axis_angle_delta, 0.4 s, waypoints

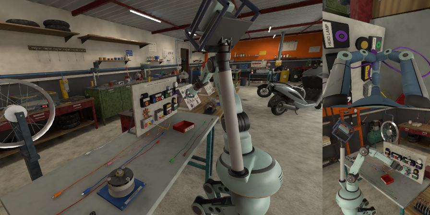R 509 -375 1012, 75 -18 -64, -57 32 -76, 2, tips 0 -9 130, 7 3 132, -9 3 133. Base. Camera -240 876 1333, 63 -72 -28, -76 -65 -5

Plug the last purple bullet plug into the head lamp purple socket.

position: 2.2 -1.8 2.4; rotation: -0.24 0.18 0.95 17.3; gripper: 0.0; thumb: 0.0 0.1 0.0; index: -0.4 -0.2 -0.3; middle: 0.6 -0.2 -0.5
base: 0.0 0.0 0.0
